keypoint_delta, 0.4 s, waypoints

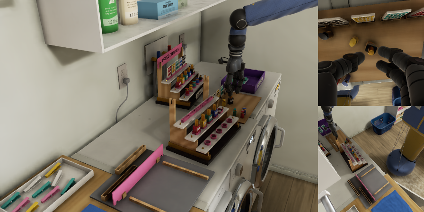R 344 638 1376, 0 100 1, 64 -1 76, 23, tips 0 -23 177, 15 22 178, -15 22 178. Camera 720, -2 46 89, 100 4 0

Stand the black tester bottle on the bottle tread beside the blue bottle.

R500513500506500508494500493t500505500i500494500m500496500
